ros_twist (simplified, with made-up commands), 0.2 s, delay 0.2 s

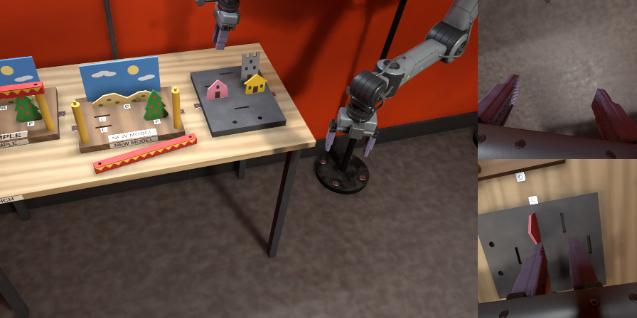R 23 -478 1032, 8 -18 -98, -90 -43 0, 30. L 389 -53 990, 0 0 -100, 0 100 0, 94. Base. Camera 1276 -285 1847, -67 -5 -74, -14 99 6

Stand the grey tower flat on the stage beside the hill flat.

right_twist: {linear: {x: -0.113, y: 0.193, z: -0.044}, angular: {x: -0.08, y: -0.02, z: -0.05}}
right_gripper: {position: 0.030}
left_twist: {linear: {x: 0.000, y: 0.000, z: 0.000}, angular: {x: 0.00, y: 0.00, z: 0.00}}
left_gripper: {position: 0.094}
cmd_vel: {linear: {x: 0.000, y: 0.000}, angular: {z: 0.00}}
